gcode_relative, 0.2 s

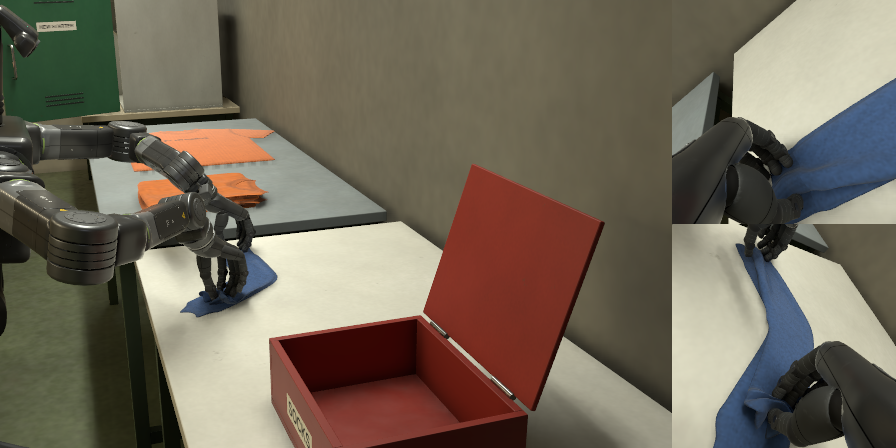R 424 -237 12, 0 0 -100, 82 58 0, 8, tips 15 35 124, 21 58 125, 4 59 125, -13 59 122, -28 61 110. L 538 26 6, 0 0 -100, -100 -4 0, 29, tips 15 -25 124, 21 -70 125, 4 -69 125, -13 -69 122, -27 -71 109. Base. Camera 53 -1692 620, 38 87 -30, 92 -40 -1

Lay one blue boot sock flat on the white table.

T1 G91 G1 X-0.2 Y0.0 Z4.5 A0.0 B0.0 C0.0 S8.1
T2 G91 G1 X-0.1 Y0.0 Z9.5 A0.0 B0.0 C0.0 S29.0
T2 M100 (index) 0.0 1.1 0.0
